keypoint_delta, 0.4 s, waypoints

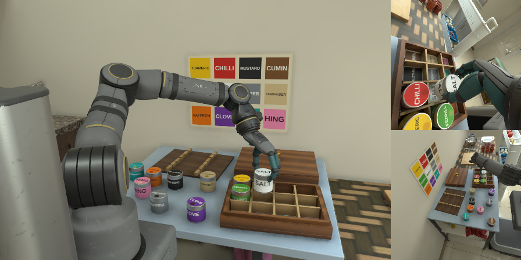R 171 365 750, 0 100 0, 53 0 -85, 43, tips 13 11 104, 18 67 105, 3 67 105. Base. Camera 478, -1 30 95, 100 3 0

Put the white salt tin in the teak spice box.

R500548500508500488492500512t501514498i500491499m500495499 B500500500
